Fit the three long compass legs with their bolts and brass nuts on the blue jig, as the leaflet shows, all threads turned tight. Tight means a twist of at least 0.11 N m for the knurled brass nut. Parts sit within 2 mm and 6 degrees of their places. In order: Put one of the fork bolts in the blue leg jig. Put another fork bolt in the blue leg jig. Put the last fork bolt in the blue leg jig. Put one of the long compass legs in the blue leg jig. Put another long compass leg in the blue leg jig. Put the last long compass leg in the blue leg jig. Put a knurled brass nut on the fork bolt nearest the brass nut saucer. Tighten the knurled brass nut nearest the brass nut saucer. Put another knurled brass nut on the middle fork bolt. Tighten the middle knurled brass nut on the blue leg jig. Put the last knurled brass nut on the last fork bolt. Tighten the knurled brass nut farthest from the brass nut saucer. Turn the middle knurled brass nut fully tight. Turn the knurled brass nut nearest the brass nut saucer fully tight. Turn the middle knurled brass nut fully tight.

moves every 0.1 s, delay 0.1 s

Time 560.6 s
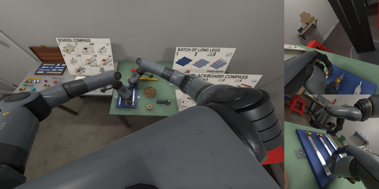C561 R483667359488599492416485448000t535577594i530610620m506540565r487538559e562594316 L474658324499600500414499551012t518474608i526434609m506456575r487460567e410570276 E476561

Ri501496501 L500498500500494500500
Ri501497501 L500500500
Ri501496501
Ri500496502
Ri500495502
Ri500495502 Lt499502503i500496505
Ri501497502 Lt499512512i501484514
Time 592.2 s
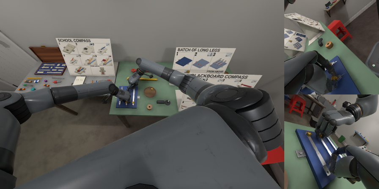C561 R483667359487599492416485448000t535577594i530610621m506540565r487538559e561594316 L473663324500600501400500503000t516466623i524443624m506455563r486457556e401563272 E476561

Ri501496501
Ri501496501
Ri501496501
Ri501495501 L500500500500501500500
Ri501495502 L500500500500504500500
Ri501495502 L499500500500506500500t507471487
Ri501495502 L500500500500506500500
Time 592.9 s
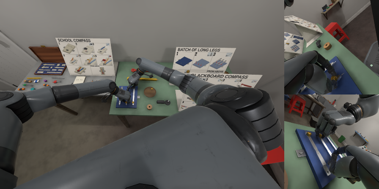C561 R483667359487599492416485448000t535577594i530610620m506540565r487538559e561594316 L473663324500600500400500509000t516466623i524443624m506455563r486457556e403564273 E476561

Ri501495502 L500500500500506500500
Ri501495502 L500500499500506500500
Ri501495502
Ri501495502
Ri501495502
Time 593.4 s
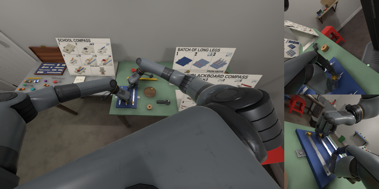C561 R482667359487599492416485448000t535577594i530610621m506540565r487538559e561594315 L473663324500600500402500517000t517466623i524442624m506455563r486457556e404565273 E476561

Ri501495502
Ri501495502
Ri501495501 Lt504476490i498522489
Ri501495501 Lt504479492i499519491
Ri501495501 L500500500500502500500t503482493i498517492
Ri501495502 L500500500499505500500t503484494i499516493
Ri501495502 L500500499499506500500t503485495i499515494
Ri501495502 L500500499500507500500t503486496i499514495
Ri501495502 L500500499500507500500i499513495
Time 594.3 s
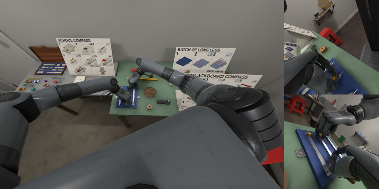C561 R482667359487599492416485448000t535577594i530610620m506540565r487538559e561594315 L473663324500600500403500524001t518466623i525442624m506455563r486457556e405566274 E476561

Ri501495502 L500500499500507500500t502487496i499512495
Ri501495502 Lt501487496
Ri501495502 L500500500500502501500
Ri501495502
Ri501495502 L500500500500500500500i499511496
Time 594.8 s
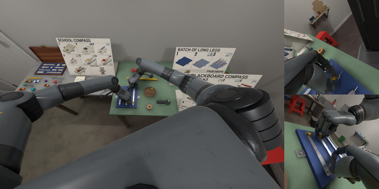C561 R483667359487599492416485448000t535577594i530610621m506540565r487538559e561594316 L473663323500600500405500532002t518467623i525442624m506455563r486457556e407567275 E476561

Ri501495502 Lt501488496
Ri501495502 Lt501494498i500505498
Ri501495502 Lt501500500i500500499
Ri501495501 Lt500501500i500499500
Ri501496501 Lt500501500i500498500
Ri501496501 Lt500502500i500498500
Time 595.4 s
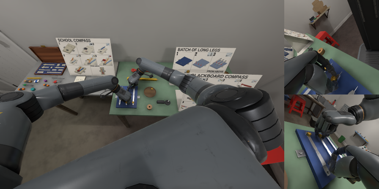C561 R482667359487599492416485448000t535577594i530610620m506540565r487538559e561594316 L473663323500600500405500531005t517469624i525440624m506455563r486457556e406567275 E476561

Ri501496502 Lt500503500i500497500
Ri501495502
Ri501495502 Lm500501504r500502504
Ri501495502 L499500501500494500500i500498501m500500506r500501505
Ri501495501 L499500502500483500500m500500506r500501505e490492496
Ri501495501 L499500502500472500500m500500506r500501505
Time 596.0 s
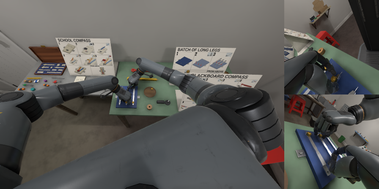C561 R482667359487599492416485448000t535577594i530610621m506540565r487538559e561594316 L473663323500600500404500528009t517471624i525437625m506456567r487458559e406567274 E476561

Ri501495501 L499500502501465500500m500500505r500501505e485477496
Ri501495502 L500500501501464500500m500500504r500501504e497462509
Ri501494502 L504499500500472499500m500500503e516450524
Ri501495502 L506499498500480498500e544439539
Ri501495502 L502500499500483499500r500500501e567440540
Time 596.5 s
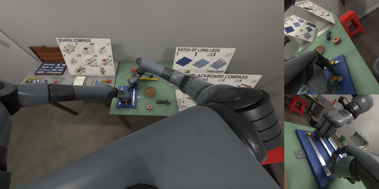C561 R483666359487599492416485448000t535577594i529609621m506540565r487538559e562594316 L474663324500600500405500470010t517473624i525435625m506456575r487459566e410544283 E476561

Ri501495502 L496499503500482501500
Ri501496502 L497499503500482501500
Ri501495502 L498499501501479500500e539484509
Ri501495502 L499500500501478500500t500498500e531491506
Ri501495502 L500501500500486501500
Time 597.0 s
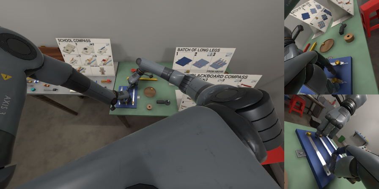C561 R482667359487599492416485448000t535577594i530610621m506540565r487538559e561594316 L472663324501600500419501441011t517473624i525435625m506456575r487459567e432531291 E476561

Ri501495502 Lt500499500
Ri501495502
Ri501495502 L500500500500500500500
Ri501495501
Ri501496501 L501499500
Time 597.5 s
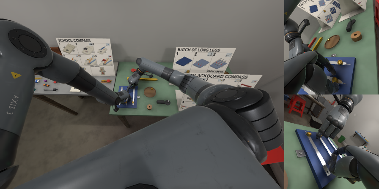C561 R483667359487599492416485448000t535577594i529610621m506540565r487538559e561594316 L472663324500600500428500431010t517472624i525435625m506456575r487459567e437530292 E476561

Ri501496501 L501496500
Ri501496502 L500491500t499500499
Ri501496502 L500485500
Ri501496502 L500480500
Ri501496501 L500475500t501500500
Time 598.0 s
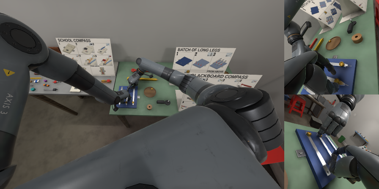C561 R483667359487599492416485448000t535577594i530610621m506540565r487538559e561594316 L472659324500600501427500431010t516472623i525435625m506456575r487459567e437526291 E476561

Ri501496501 L500472500t501500501
Ri501496501 L500475501
Ri501496501 L501481501e494484493
Ri501496501 L500490500e495492496
Ri501496502
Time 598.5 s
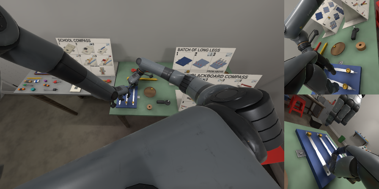C561 R482666359487599492416485448000t535577594i530610620m506540565r487538559e561594316 L472645324500600501428500431010t517472624i525435625m506456575r487459567e435513287 E476561

Ri501495502
Ri501495502
Ri501495502
Ri501496502 L503501499499501499500
Ri501496502 L509503494497502498500
Ri501495501 L518506487495504495500
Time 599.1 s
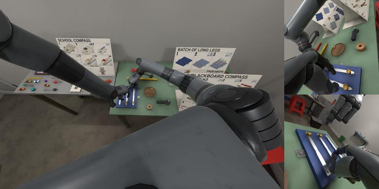C561 R482667359487599492416485448000t535577594i530610621m506540565r487538559e561594316 L472645324500600500427500431010t517472624i525435625m506456575r487459567e435514287 E476561

Ri501497501 L527508481493507493500
Ri501496501 L534508476491509491500
Ri501496501 L539505472490511490500e479526501
Ri501495501 L541502471490512489500e475530499
Ri501496502 L541498472491512488500e471535496
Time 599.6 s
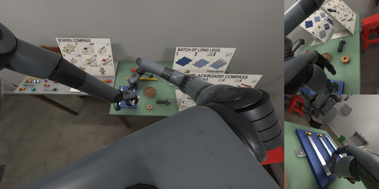C561 R483667359487599492416485448000t535577594i530610620m506540565r487538559e561594316 L491649310514598483417502444010t517472624i525435625m506456575r487459567e425526288 E476561

Ri501495502 L538495476493512489500
Ri501495502 L532492482496511490500
Ri501495502e500499500 L523490491499508492500e464548482
Ri501495502 L514490500501505495500e467549478
Ri501495502 L504493508504502498500e469548473
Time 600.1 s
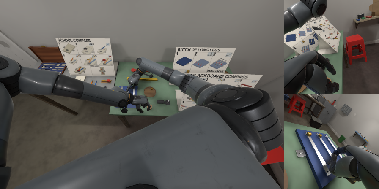C561 R482667359487599492416485448000t535577594i530610621m506540565r487538559e561594316 L508645300525592471409512460010t517472624i525435625m506456575r487459567e408549281 E476561

Ri501495502 L493496516506499501500e472546469
Ri501495501 L482499522508495504500e476541467
Ri501495501 L472502526508491507500e479537465
Ri501495501 L465505527508488509500e482533465
Ri501495502 L459507526508487510500e485528465
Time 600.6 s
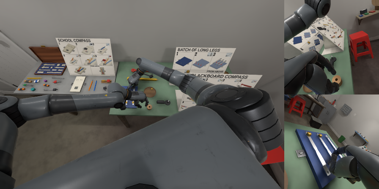C561 R482667359487599492416485448000t535577594i530610620m506540565r487538559e561594316 L500644312520597484412511455010t517472624i525435625m506456575r487459567e396570264 E476561

Ri501495502 L457507523507486510500e488524467
Ri501494502 L457507519506486510500e491519470
Ri501495502 L461506514505488510500e494515475
Ri501495502 L468505510504490508500e496511480
Ri501495502 L477504507502493506500e497508486
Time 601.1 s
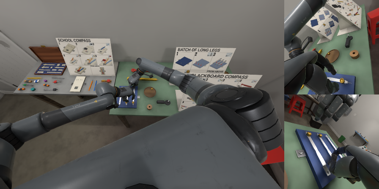C561 R483667359487599492416485448000t535577594i529610620m506540565r487538559e561594316 L479647322506600497423503437010t517472624i525435625m506456575r487459567e392578251 E476561

Ri501495502 L487502504501496504500
Ri501496502 L495500502
Ri501496502
Ri501495502
Ri501496502
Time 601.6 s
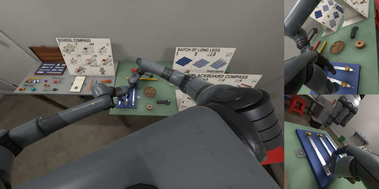C561 R483667359487599492416485448000t535577594i530610621m506540565r487538559e561594316 L472648324500600500428500431010t517472624i525435625m506456575r487459567e391580247 E476561

Ri501496501
Ri501497501 Le504512492
Ri501496501 Le509524485
Ri501495501 Le513529482
Ri501495501 L500501500e516529482
Ri501495502 L500501500e519528482
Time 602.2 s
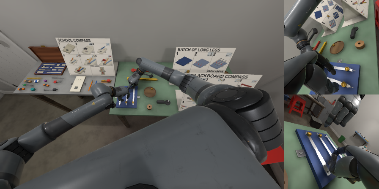C561 R483666359487599492416485448000t535577594i530610620m506540565r487538559e561594316 L472647324500600500427500431010t517472624i525435625m506456575r487459567e394588242 E476561

Ri501495502 Le521527483
Ri501495502
Ri501495502 L500501500e506507496
Ri501495502
Ri501495502
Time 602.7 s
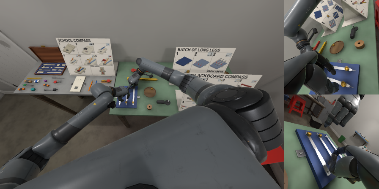C561 R482667359487599492416485448000t535577594i530610621m506540565r487538559e561594316 L472648324500600500427500431010t517472624i525435625m506456575r487459567e402599235 E476561

Ri501495502
Ri501496502 L500501500t500501500i500499500
Ri501496501 L500509500
Ri501496501 L500519501
Ri501496501 L500524501
Ri501496502 L500524501
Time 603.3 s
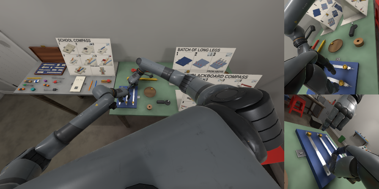C561 R483667359487599492416485448000t535577594i530610620m506540565r487538559e561594316 L472654324500600500427500431011t517473624i525435625m506456575r487459567e404600235 E476561

Ri501495502 L500520500
Ri501495502 L500514500
Ri501495501 L500510500
Ri501495501 L500508501
Ri501495501
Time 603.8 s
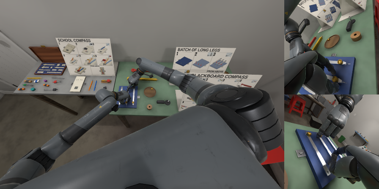C561 R483667359487599492416485448000t535577594i530610620m506540565r487538559e561594316 L472662324500600500427500431011t517473624i525435625m506456575r487459567e406602234 E476561

Ri501495502 L500501500
Ri501495502
Ri501494502
Ri501495502 Lt500496500i500504500
Ri501495502 L499501500t500493500i500506500
Ri501495502 Li500507500
Ri501495502 Lt500494500i500507500
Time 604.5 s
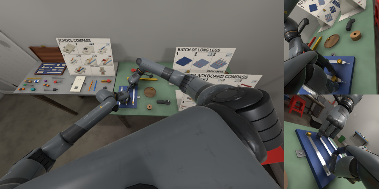C561 R483667359487599492416485448000t535577594i530610621m506540565r487538559e561594316 L472662324500600500428500431004t517468624i525439625m506456575r487459567e406602234 E476561

Ri501495502 Lt500498499i500503499
Ri501495502 Lt501487496i499513495m500500498r500500498
Ri501495502 L500501500500501500500t503476491i498523489m500500497r500500497
Ri501495502 L500501501500506500500t504469486i497530484m500500497
Ri501495502 L500500501500512500500m500500497r500500497
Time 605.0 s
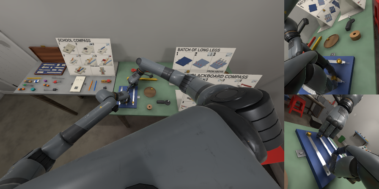C561 R482667359487599492416485448000t535577594i529610621m506540565r487538559e561594316 L472663324500600500425500434000t515465623i524442625m506456572r487459564e405601235 E476561

Ri501496502 L500500501500517500500t506470486m500500497r500500497
Ri501496501 L500500502500520500500i498530484m500500497r500500497
Ri501496501 L500500502500519500500t507471487m500500497r500500497
Ri501497501 L500500501500516500500
Ri501496501 L500500501500510500500m500500497r500499497
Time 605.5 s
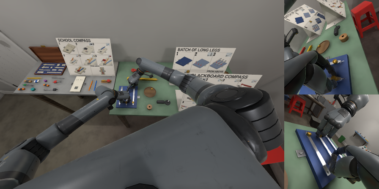C561 R483667359487599492416485448000t535577594i530610621m506540565r487538559e561594316 L472663324500600501408500460000t516465623i524442625m506456568r487459560e402595244 E476561

Ri501496501 L500500501
Ri501495502 Lm500500497r500499498
Ri501495502
Ri501495502
Ri501496502 L500500501500502500500
Ri501496502 L500500501500504500500m500499499r500499499
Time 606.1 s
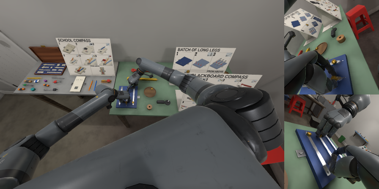C561 R483667359487599492416485448000t535577594i530610621m506540565r487538559e561594316 L472663324500600501407500463000t516465623i524442625m506456564r487458557e402594245 E476561

Ri501496501 L500500501500506500500
Ri501496501 L500500501500507500500
Ri501496501 L500500501500506500500
Ri501496501 L500500500499505500500
Ri501496501
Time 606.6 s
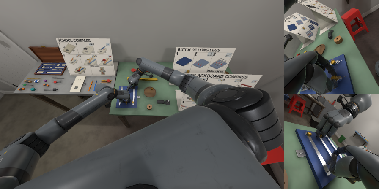C561 R483667359487599492416485448000t535577594i530610620m506540565r487538559e561594316 L472663324500600501404500472000t516465623i524442625m506455563r486457556e402593248 E476561

Ri501496502 L500500501500502500500
Ri501495502
Ri501495502
Ri501495502
Ri501496502 L500500500500503500500
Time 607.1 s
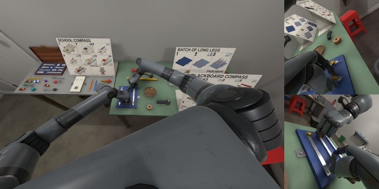C561 R483667359487599492416485448000t535577594i530610621m506540565r487538559e561594316 L472663324500600500403500474000t517465623i524442625m506455563r486457556e402593248 E476561

Ri501496502 L500500500500505500500
Ri501495501 L500500501500507500500
Ri501496501 L500500501500507500500
Ri501496501 L500500500500507500500
Ri501496501 L500500500500506500500
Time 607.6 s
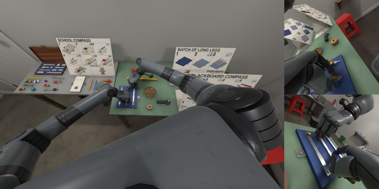C561 R483667359487599492416485448000t535577594i530610620m506540565r487538559e561594316 L473663324501600501401501485000t516465623i524442625m506455563r486457556e402592250 E476561

Ri501496501 L500500501499504501500
Ri501496502
Ri501495502 L500500500
Ri501495502
Ri501495502
Ri501495502 L500500500500503500500
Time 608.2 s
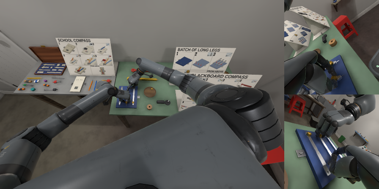C561 R483667359487599492416485448000t535577594i530610621m506540565r487538559e561594316 L472663324500600500401500488000t516465623i524442625m506455563r486457556e403591252 E476561

Ri501495502 L500500500500505500500
Ri501495502 L500500500500507500500
Ri501495501 L500500500500508500500
Ri501495501 L500500500500507500500
Ri501496501 L500500500500506500500
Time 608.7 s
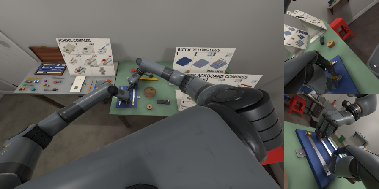C561 R483667359487599492416485448000t535577594i530610620m506540565r487538559e561594316 L473663324500600501400500498001t517465623i524442625m506455563r486457556e404590254 E476561

Ri501495502
Ri501495502
Ri501495502 L500500501
Ri501495502
Ri501496502 Lt505477491i498522489
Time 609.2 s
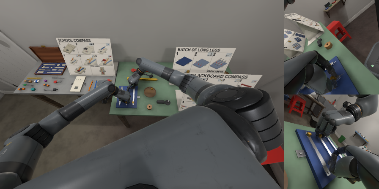C561 R483667359487599492416485448000t535577594i529609621m506540565r487538559e561594316 L473663324500600500400500502000t515465623i524444625m506455563r486457556e404590255 E476561

Ri501497502 Lt502492498i499507497
Ri501497501 Lt501501500i500499500
Ri501497501 Li500498500
Ri501497501 L500500503500500500500t500501500i500498500
Ri501496501 Lt500501500i500499500
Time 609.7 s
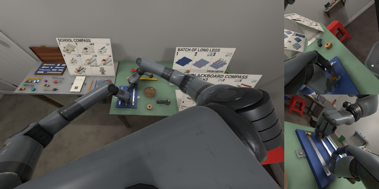C561 R483667359487599492416485448000t535577594i530610621m506540565r487538559e561594316 L473663324500600500400500502003t516467624i525440625m506455563r486457556e404590255 E476561

Ri501496501 Lt500505500i500496500m500501502r500501502
Ri501496501 Lt501505499i501495499m500501505r500501505
Ri501496502 Lt501504500m500500506r500503506
Ri501495502 Lt501501500i500498500m500500506r500502506
Ri501495502 L500500500500499500500m500500506r500501505
